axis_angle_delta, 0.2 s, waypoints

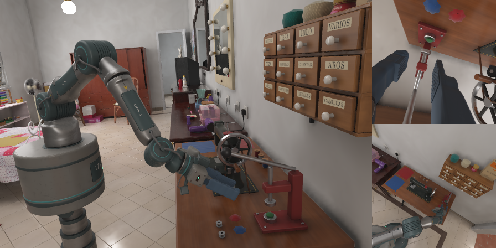R 703 -400 896, 85 3 -53, -4 100 0, 47. Camera 563 -1090 1278, 2 97 -25, 100 -5 -8

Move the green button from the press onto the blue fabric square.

position: 2.2 -0.3 -4.9; rotation: 0.31 -0.95 0.00 4.2; gripper: 3.2
